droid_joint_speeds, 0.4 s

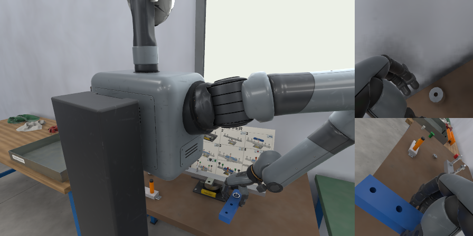R joints 84 83 -146 131 12 5 23, 300 -183 109, 2 1 -100, -1 100 1, 34, tips 17 21 124, 26 71 125, 6 71 125, -14 42 57. L joints 36 39 -41 54 31 -40 41, 703 397 63, 0 2 -100, -97 -25 -1, 47, tips 17 -15 123, 26 -79 125, 6 -78 125, -13 -40 67. Torso joints 826. Base. Camera -317 -371 648, 76 57 -31, 59 -81 -1

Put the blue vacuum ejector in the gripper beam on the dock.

[0.25, -0.22, 0.05, -0.35, -1.30, 0.63, 1.09, 0.80, 0.000, 0.000, 0.000, 0.000, 0.000, 0.000, 0.000, 0.000, 0.000, 0.000, 0.000, 0.000, 0.01, -0.01, 0.00, -0.03, 0.01, 0.01, -0.01, 0.50, 0.000, 0.000, 0.000, 0.000, 0.000, 0.000, 0.000, 0.000, 0.000, 0.000, 0.000, 0.000, 0.001, 0.000, 0.000, 0.000]
